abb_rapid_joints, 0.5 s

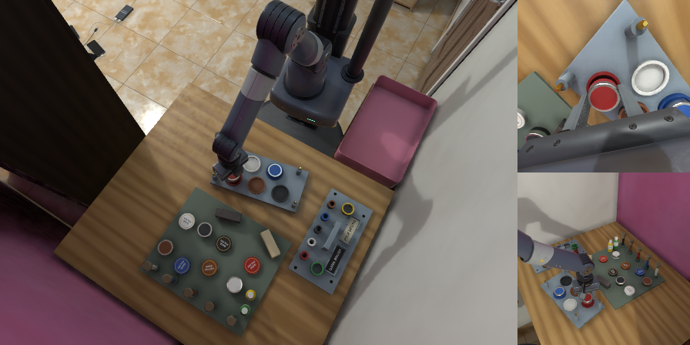R joints 9 42 88 0 50 -77, 516 -72 57, 1 0 -100, -92 38 -1, 48. Torso joints 472. Base. Camera 824 168 1116, -31 -14 -94, -44 90 1
MoveAbsJ [9.1,41.7,88.0,0.1,49.8,-76.8], vmax, fine, tool0;
g_MoveTo 48.3;
Set_torso [471.7];
Set_base [0.0,0.0,0.0];

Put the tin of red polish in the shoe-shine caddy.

MoveAbsJ [9.3,43.4,88.0,0.5,48.5,-77.2], vmax, fine, tool0;
g_MoveTo 38.5;
Set_base [-0.1,-0.1,0.0];
